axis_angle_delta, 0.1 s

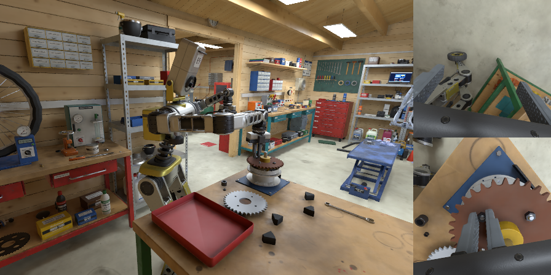R 480 6 134, 0 0 -100, 87 49 0, 12. L 241 437 213, 0 0 -100, 98 -19 0, 110. Base. Camera 503 -1074 500, -25 93 -26, 96 27 3

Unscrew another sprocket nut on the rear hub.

right position: 0.1 -0.1 0.0; rotation: 0.00 0.00 1.00 29.5; gripper: 0.0
left position: 0.0 0.0 0.0
base: 0.0 0.0 0.0
